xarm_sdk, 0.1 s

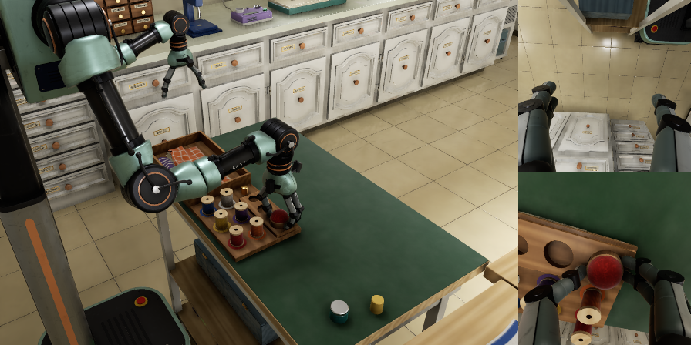R 427 -378 43, 0 0 -100, 34 -94 0, 45, tips 0 -32 146, 12 30 146, -12 30 147. L 505 338 114, 0 0 -100, -100 0 0, 126, tips 0 75 145, 12 -74 147, -12 -74 146. Base. Camera -117 -1169 827, 44 71 -56, 84 -54 -2
right.set_servo_cartesian([427.2, -378.0, 42.7, 179.8, -0.1, 19.6])
right.set_gripper_position(302)
right.move_thumb(0.0, -31.9, 145.5)
right.move_index(11.5, 30.1, 146.4)
right.move_middle(-11.5, 29.8, 146.5)
left.set_servo_cartesian([505.1, 337.7, 114.5, -180.0, 0.3, -89.9])
left.set_gripper_position(850)
left.move_thumb(0.0, 75.1, 145.4)
left.move_index(11.5, -73.6, 147.1)
left.move_middle(-11.5, -74.0, 146.3)
base.move(0.0, 0.0, 0.0)

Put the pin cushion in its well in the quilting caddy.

right.set_servo_cartesian([427.3, -378.1, 42.6, 179.8, -0.1, 19.6])
right.set_gripper_position(343)
right.move_thumb(0.0, -34.9, 145.5)
right.move_index(11.5, 34.1, 146.4)
right.move_middle(-11.5, 33.8, 146.5)
left.set_servo_cartesian([505.1, 337.8, 114.4, -180.0, 0.3, -89.9])
left.move_thumb(0.0, 75.2, 145.3)
left.move_index(11.5, -73.5, 147.2)
left.move_middle(-11.5, -73.9, 146.4)
base.move(-0.1, -0.1, 0.0)
